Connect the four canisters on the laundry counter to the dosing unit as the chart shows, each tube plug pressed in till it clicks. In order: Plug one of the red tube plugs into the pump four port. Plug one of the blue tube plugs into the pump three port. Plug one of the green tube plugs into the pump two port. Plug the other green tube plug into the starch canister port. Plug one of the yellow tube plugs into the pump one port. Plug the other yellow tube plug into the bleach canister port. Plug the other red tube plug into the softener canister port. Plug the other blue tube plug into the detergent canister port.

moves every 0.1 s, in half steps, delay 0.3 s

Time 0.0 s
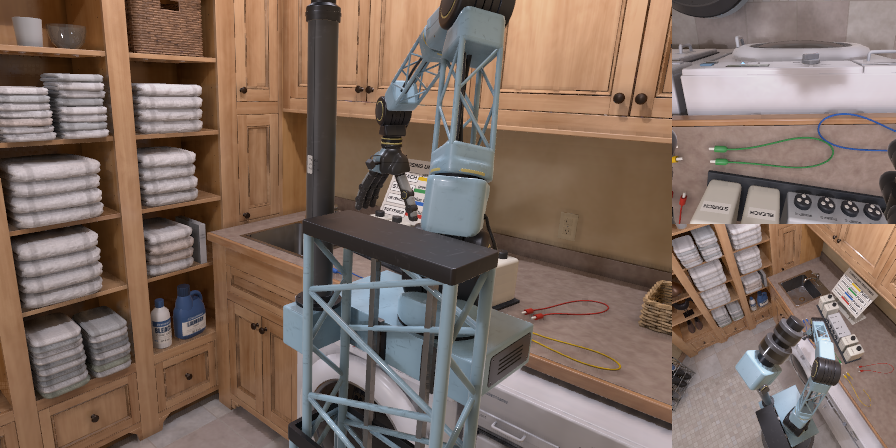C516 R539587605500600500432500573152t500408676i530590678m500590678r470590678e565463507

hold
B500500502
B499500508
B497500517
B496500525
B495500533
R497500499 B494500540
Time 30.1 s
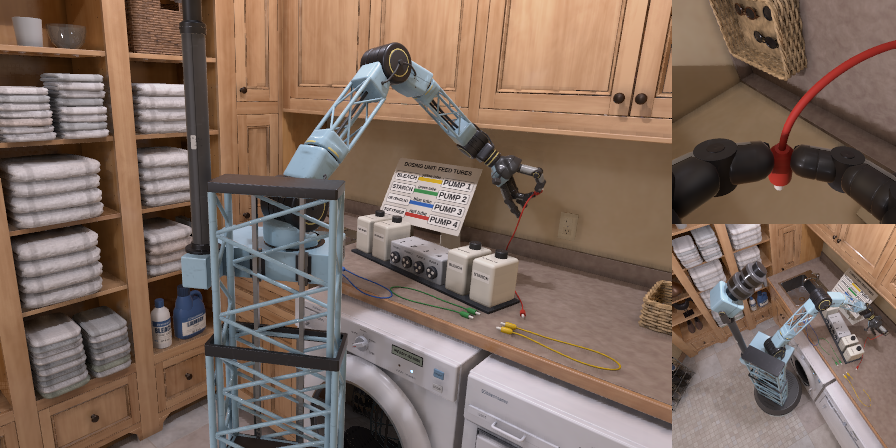C516 R669587671579555473463577552009t500481658i530595676m500514660r470594677e534489633

R434532547431472521500e493528538
R431532538432474524500e493526535
R427536528433474525500e491526534
R419540521434476528500
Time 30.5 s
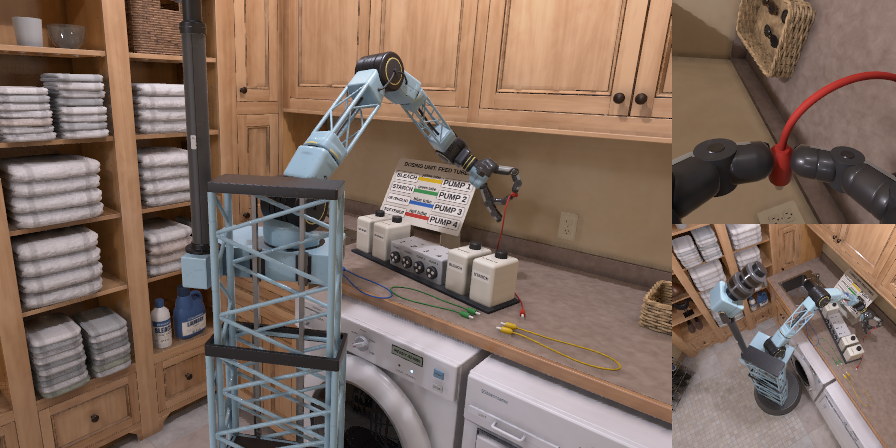C516 R655593684578551464445583498009t500481658i530595676m500514660r470594677e531494642

R414542516436478529500
R410546506439480531500
R407552500442484530500
R405562494446486531500
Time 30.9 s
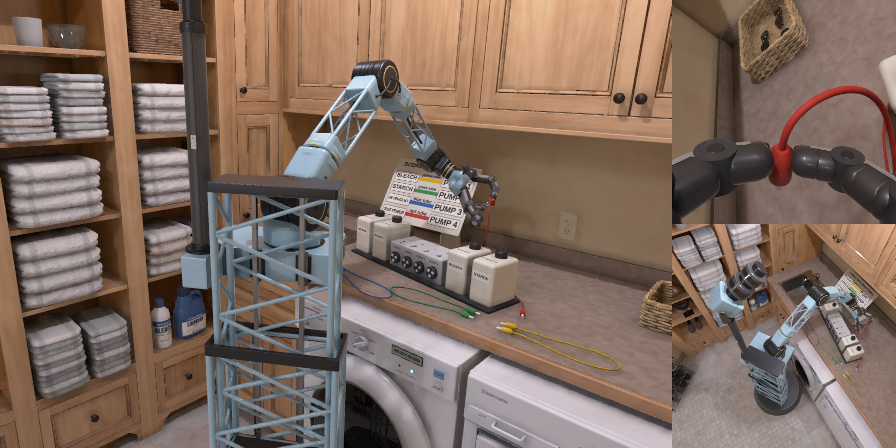C516 R637602689576547454435557450009t500481658i530595676m500514660r470594677e528499649

R409572492452488529500
R425576489462490524500e499536529
R443576489474494517500
R467568492484498511500
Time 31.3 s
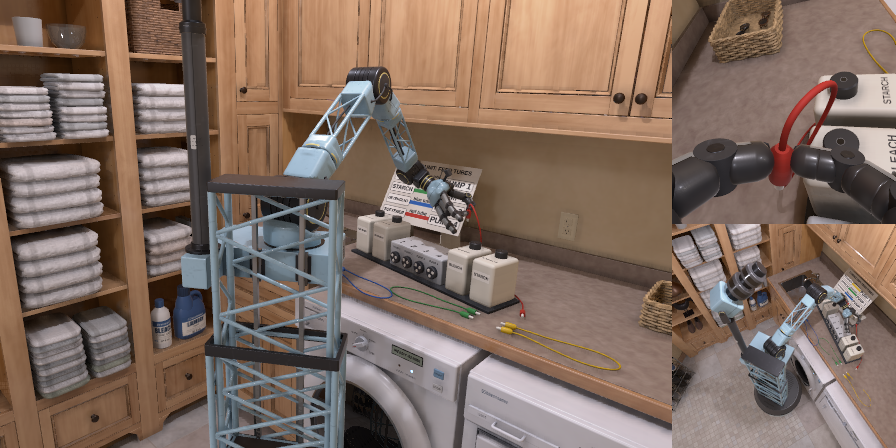C516 R617615688571544446434516426009t500481658i530595676m500514660r470594677e524504655

R484556495t500513492i500499500m500478486r500499500
R494534499498500503500t500511494i500498501m500482489
Rt500508496i500497501m500487493r500497501
R498500499t500507496i500499500r500499500
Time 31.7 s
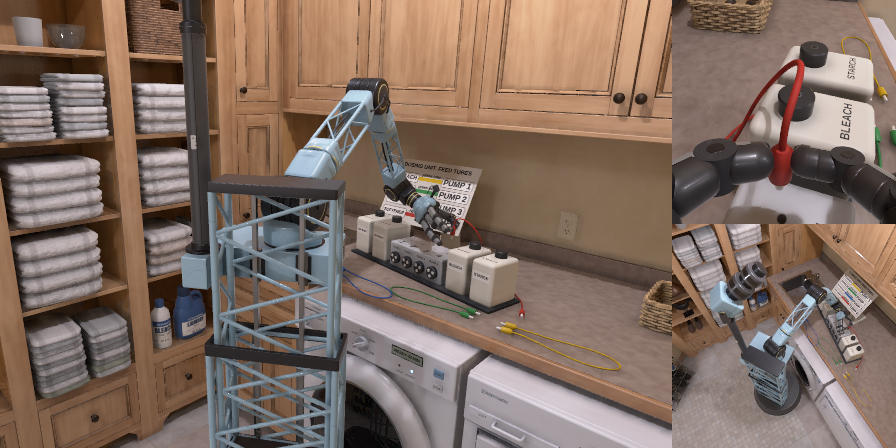C516 R609629687569542442436500423009t500481658i530595676m500514660r470594677e524512661

Rr500501500
Ri500502499m500487493
hold
R501500498
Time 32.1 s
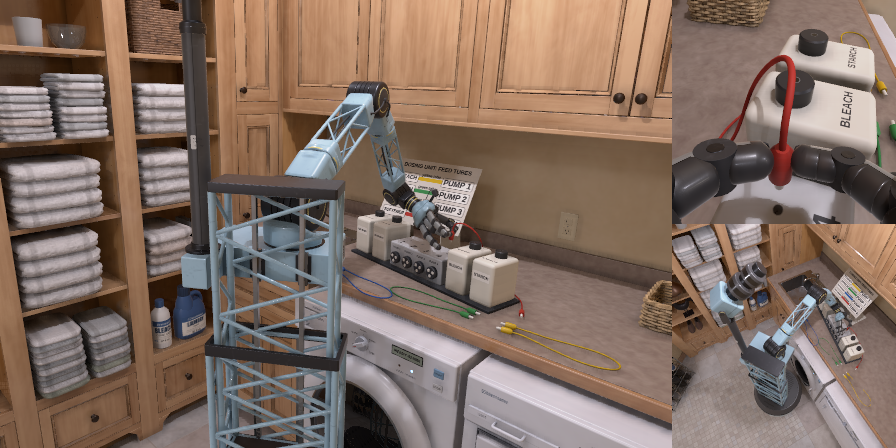C516 R608631687569543442436499423010t500481658i530592677m500514661r470592677e525513661

R496510502498500496500
R490522508492500490500
R488526512490498489500
R490520508492498490500
R495510501
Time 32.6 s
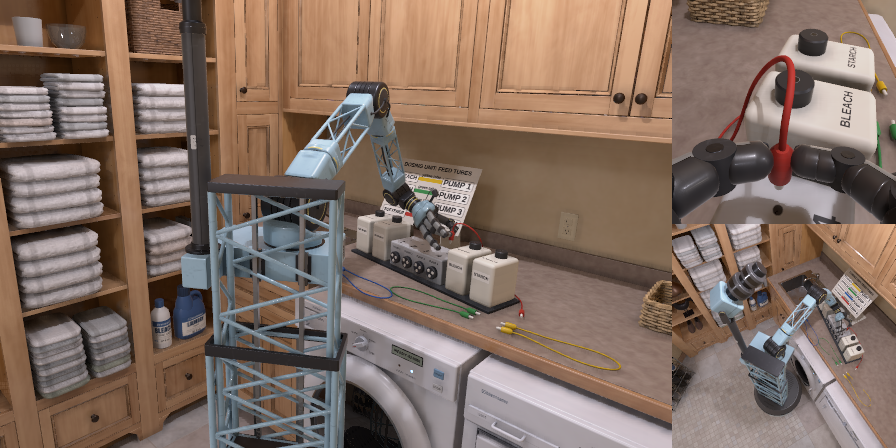C516 R608632687570541441436499423010t500481658i530594676m500514661r470594677e524516664

R498504499
hold
hold
R501518498497500498500
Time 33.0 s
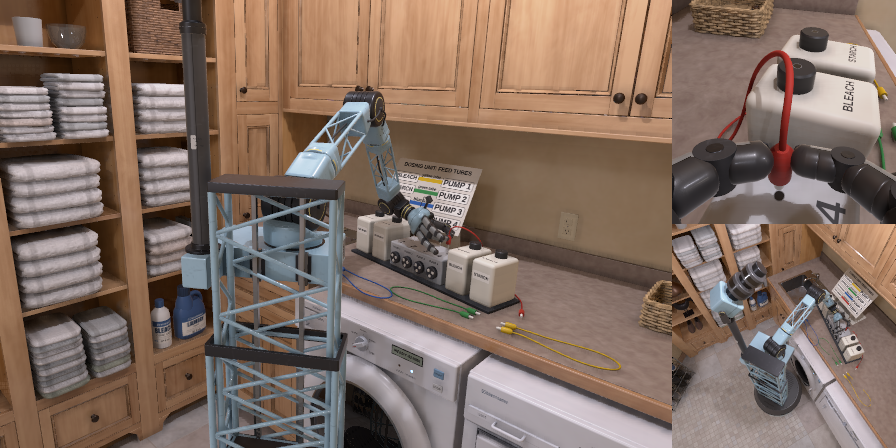C516 R606636688572534440437499423010t500481658i530594676m500514661r470594677e522521668

R502532497495500497500
R501530498t500508496i500501500m500486492
R501516498m500487493
R499506497
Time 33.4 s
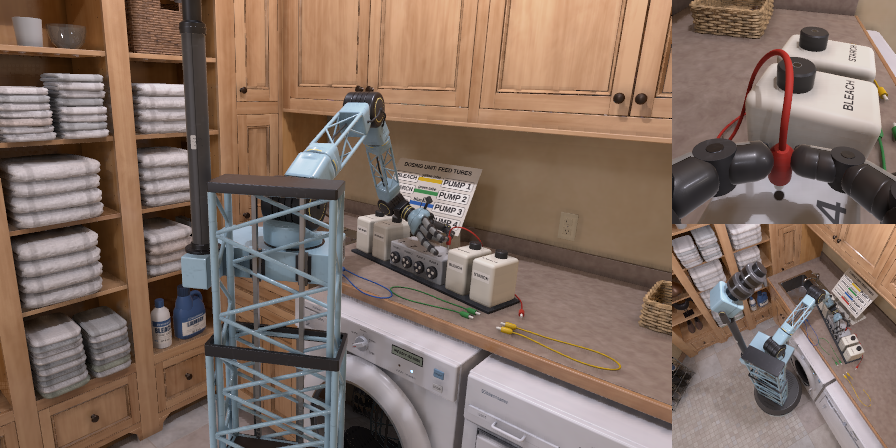C516 R606638688573533439437498423010t500481658i530594676m500514661r470594677e522525669

R500506500
R499506502
R500504500
Rt500509495m500485491
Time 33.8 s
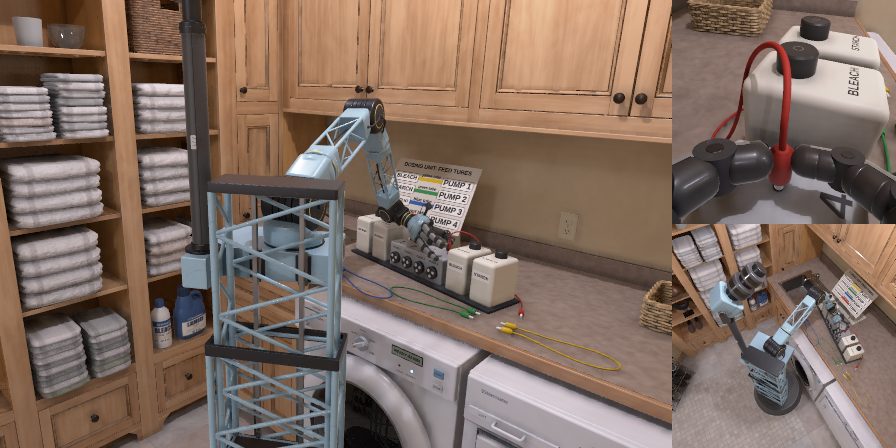C516 R606642688573532439437498423010t500481658i530595676m500514661r470594677e522527670

Rt500511494m500482489r500501499
Rt500512494m500480488
Rt500514493m500478486
Rt500516491m500475483
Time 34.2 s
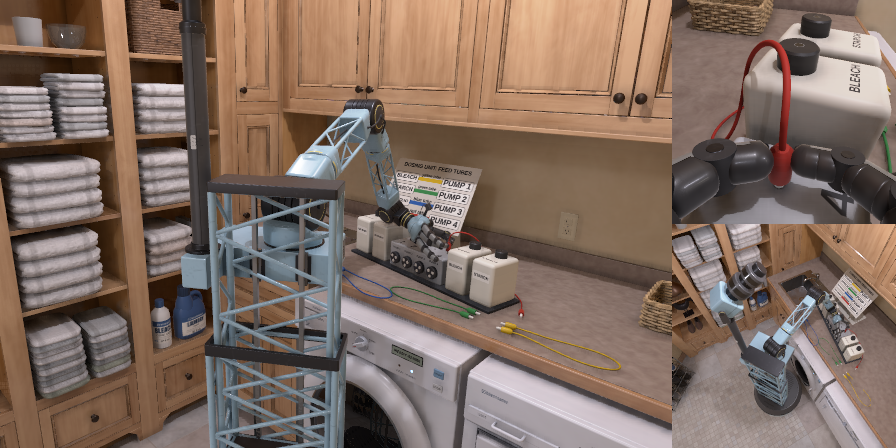C516 R606642688573532439437498423010t500481658i530595676m500514660r470594677e523527670

R500506500501500498500
R500508500
R500510500
R500512500
R500510500
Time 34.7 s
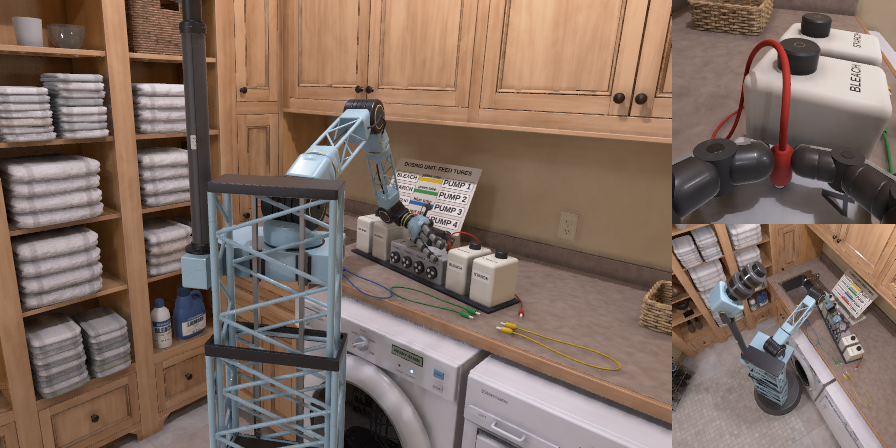C516 R607643688573532439437499423009t500481658i530595676m500514660r470595676e522528671

R498512499
R501516498
R500520500e511514502
R500522500
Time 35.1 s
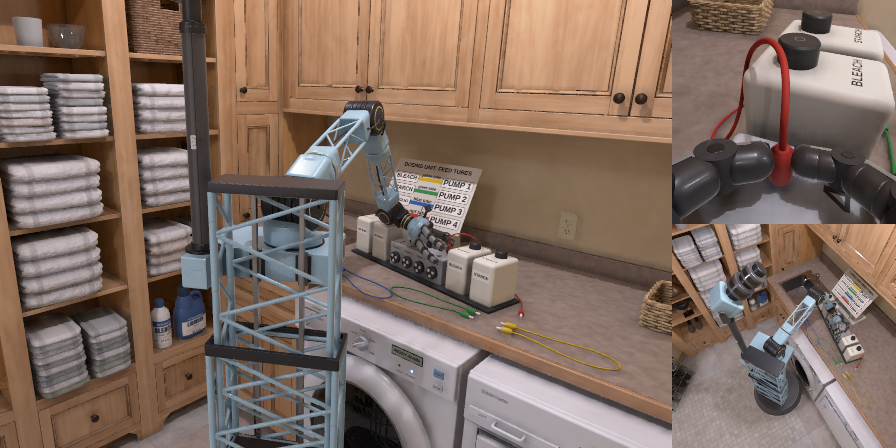C516 R607644688573532439437499423009t500481658i530595676m500514660r470595676e523529671

R501520498
R500524500
R500526500
R501522498
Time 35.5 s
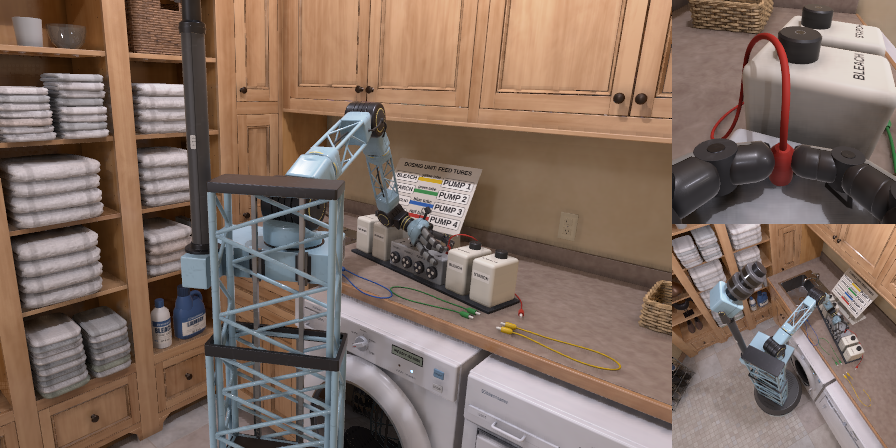C516 R607645688573531440437499423009t500481657i530595676m500514660r470595676e524530671

Rt500512494m500480489
R501508498t500504498m500493497
R500500500t500499500m500499500
R501496498m500501500
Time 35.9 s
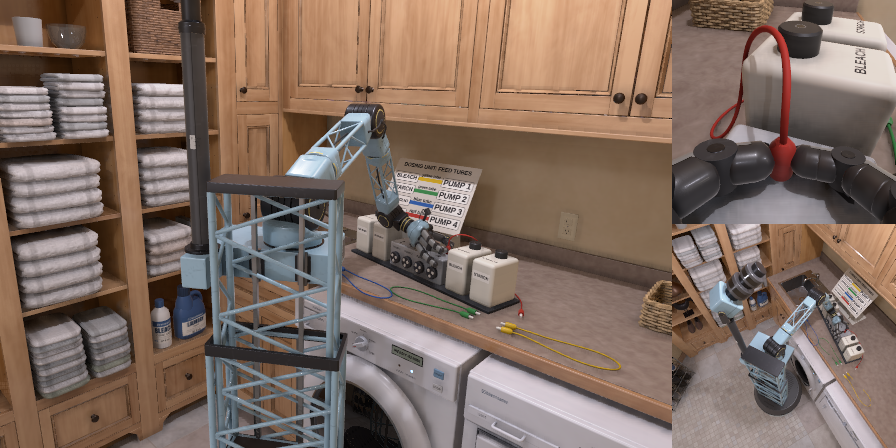C516 R606647688573531440437499423010t500481658i530595676m500514660r470595676e524531672

R501492498t500499500
R501492498t500499500m500501500
R501492498t500497500m500503500
Rt500493500i500510495m500508499r500510495
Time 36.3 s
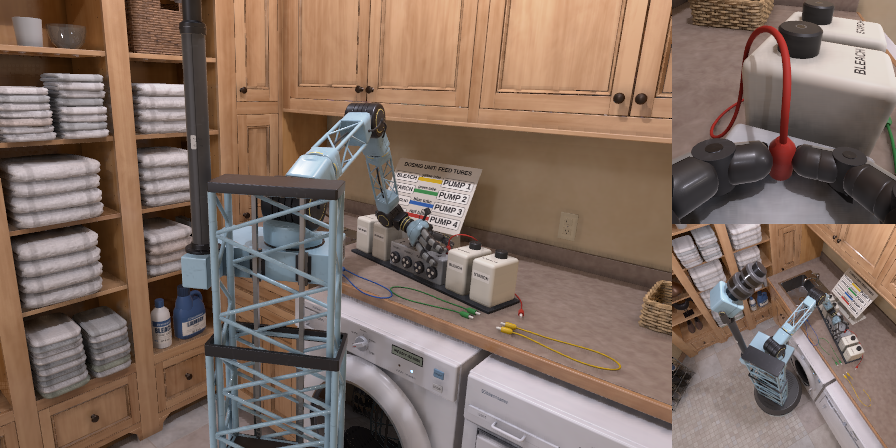C516 R606646688573532440437498423013t500480658i530595676m500516661r470595676e523530671

Rt500491500i500517491m500510499r500517491
Rt500494500i500520488m500506499r500517490
Rt500499500i500516489m500502500r500516489
R499500502t500502500i500513490m500499500r500513490
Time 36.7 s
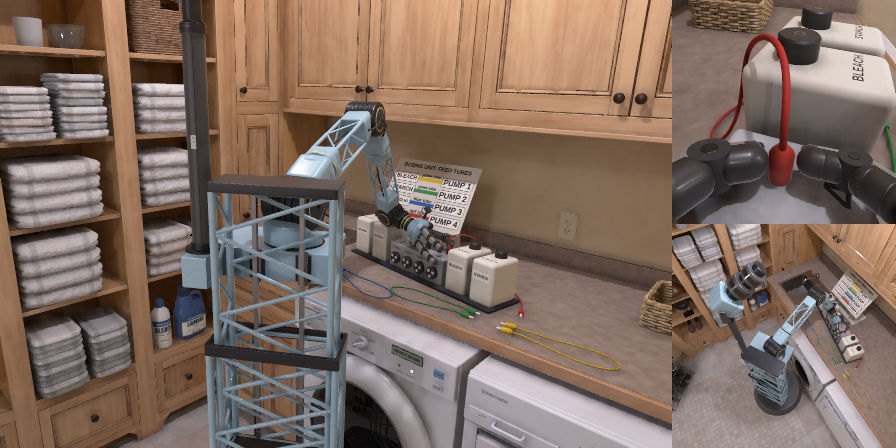C516 R606645688573532439437498423024t500475658i530603673m500522660r470603672e523529671

R494494506i500510492r500510493
R486486512m500499500r500506495
R474478519r500504497
R468476523r500501499
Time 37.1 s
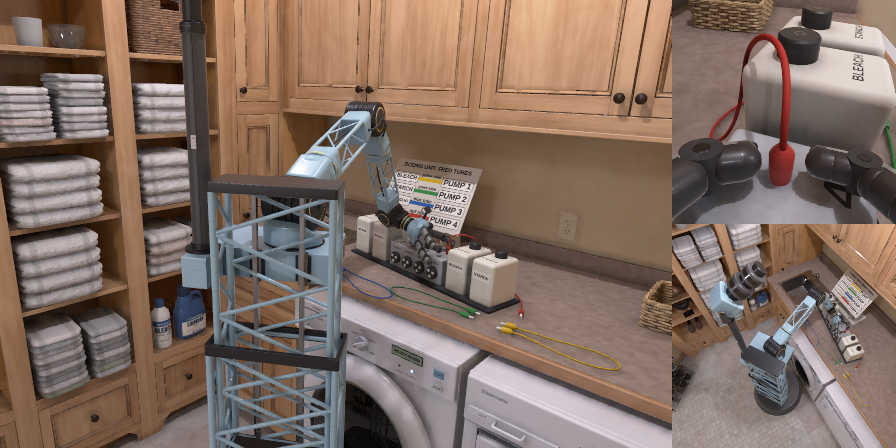C516 R606645688573532439437498423027t500474658i530621660m500524660r470621660e523529671

R468474523506500506500i500501499r500504496
R466474517511502513500r500502498
R453476512518504520500r500502498
R437486511522506525500r500503497
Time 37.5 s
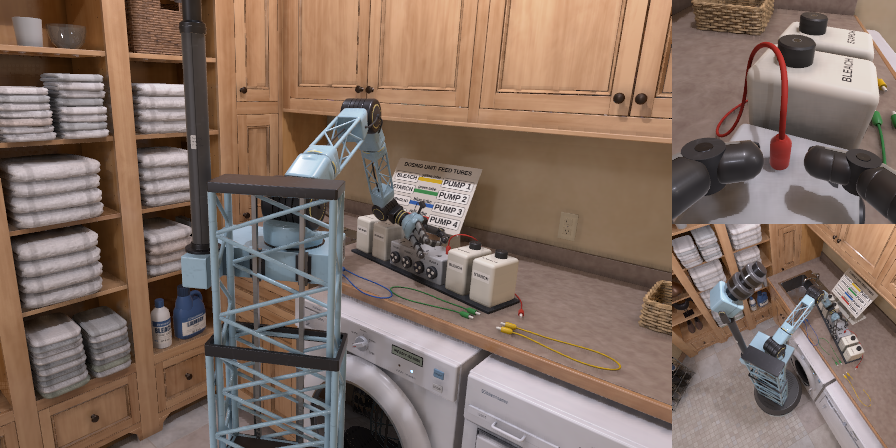C516 R600640693573534440437499422026t500474658i530624658m500524660r470623659e519525671

R419494510525506529500
R406504509527506533500e509434450
R400510507529506534500
R399516504530506535500
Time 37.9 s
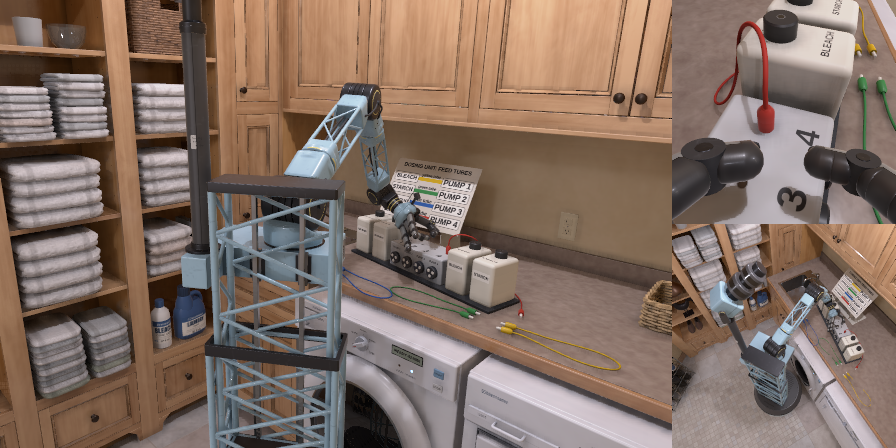C516 R586637696563554445435500424026t500474658i530625657m500524660r470622659e519511663

R399520504529508534500
R399522505529508534500
R399524504529506534500
R399526504529506534500
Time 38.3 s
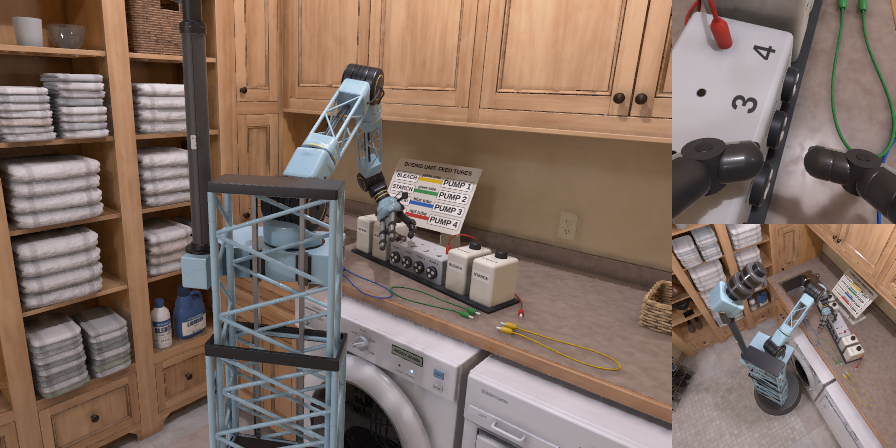C516 R564640698546578457432501427026t500474658i530625657m500524660r470622659e520499653

R399526504529508534500
R399530504528508535500
R399530504528506535500
R402534504530506535500
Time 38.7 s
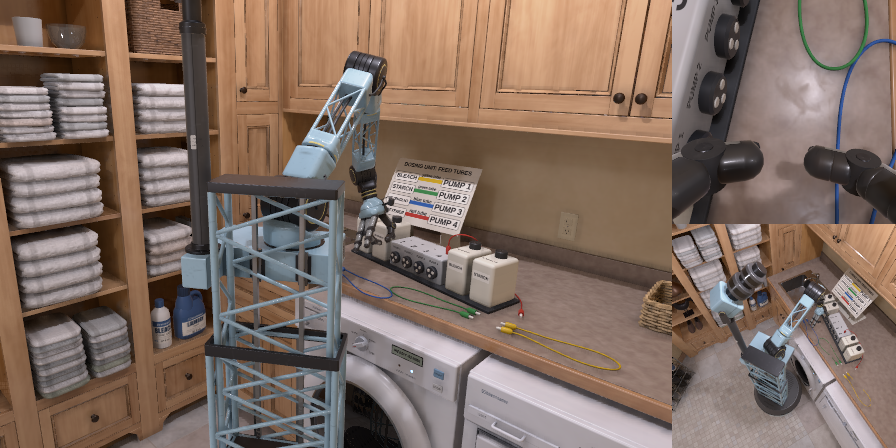C516 R542646700526593474428500430026t500474658i530625657m500524660r470622659e521492645

R404536505530506535500
R407538502529506536500
R422540502527506533500
R438538502523504528500
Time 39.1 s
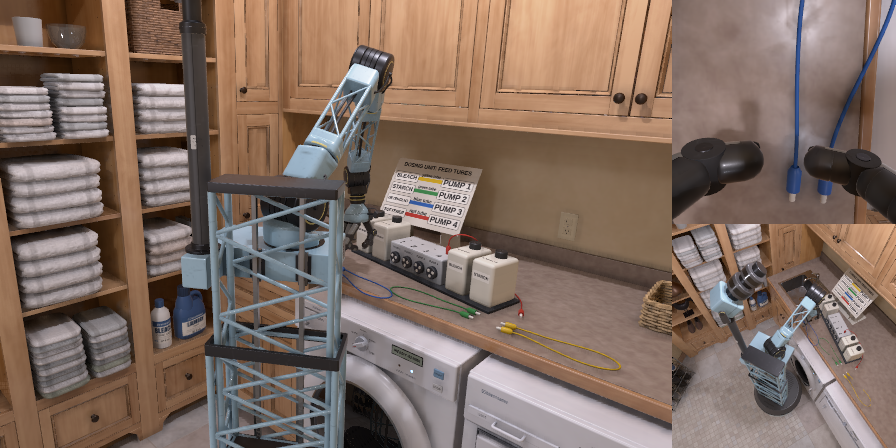C516 R520653702502600494425498433026t500474658i530625657m500524660r470622659e527490640

R455534501519502523500
R473528502516502519500
R488518500509502512500
hold
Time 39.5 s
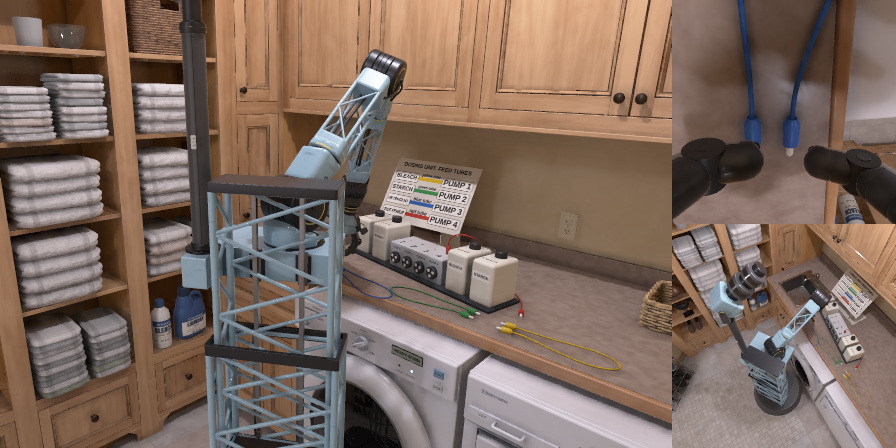C516 R506661703484598511424495435026t500474658i530625657m500524660r470622659e536495638

R498502499
R498500499502500501500
hold
hold
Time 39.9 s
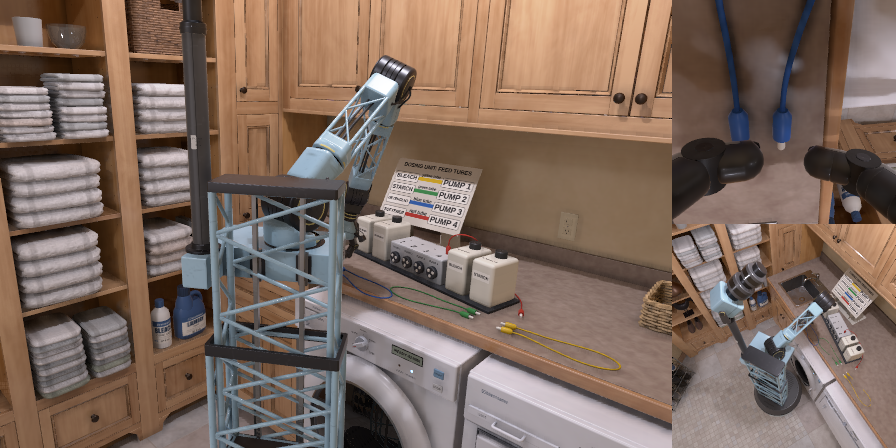C516 R504663703479597515424494436026t500474658i530625657m500524660r470622659e541498637

R500502500
R502512497
R507522492
R508530491500498500500
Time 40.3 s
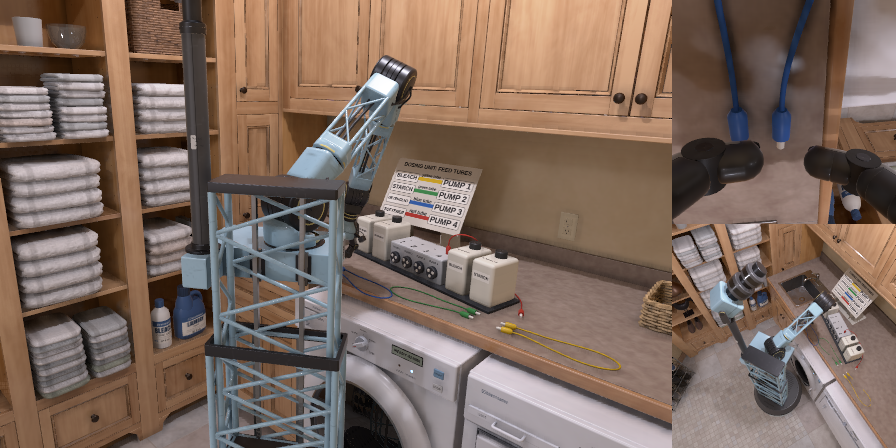C516 R504663703479596516424494436026t500474658i530625657m500524660r470622659e541498637

R506534490
R504534493
R502532497
R502528497
